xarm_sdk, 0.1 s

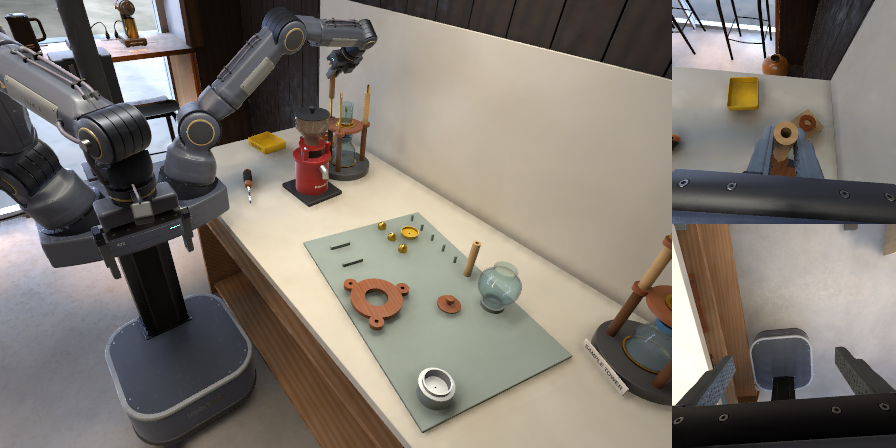R 511 -57 318, 0 0 -100, 0 -100 0, 110. L -81 760 349, -70 0 -72, 1 100 -1, 20. Base. Camera 1094 -131 781, -62 50 -60, 60 80 4
right.set_servo_cartesian([510.6, -57.1, 317.9, 179.9, 0.1, 0.0])
right.set_gripper_position(850)
left.set_servo_cartesian([-81.3, 760.0, 349.4, -179.5, -44.2, 179.3])
left.set_gripper_position(153)
base.move(0.0, 0.0, 0.0)

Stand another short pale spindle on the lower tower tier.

right.set_servo_cartesian([510.7, -57.3, 317.8, 179.9, 0.1, 0.0])
left.set_servo_cartesian([-80.5, 759.8, 318.6, -179.5, -44.1, 179.3])
left.set_gripper_position(0)
base.move(-0.1, 0.0, 0.0)
